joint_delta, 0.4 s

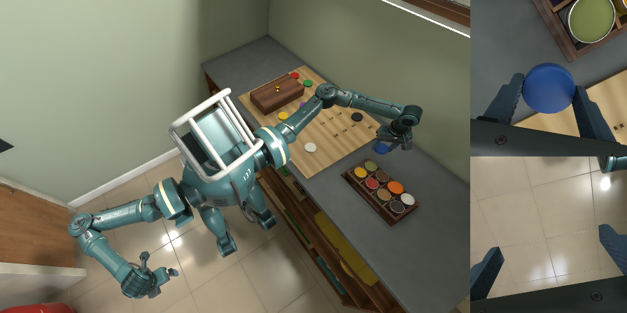R joints 95 111 -89 139 -87 96 -152, 230 -405 33, -1 -1 -100, 0 100 -1, 110. L joints 52 108 -51 79 100 -94 110, 259 673 100, 1 0 -100, -71 -71 -1, 56. Torso joints 267. Base. Camera 416 -84 947, -48 19 -86, 50 86 -10

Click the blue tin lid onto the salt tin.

R500500500500500500499500 L522242708410263338577486 B500500500
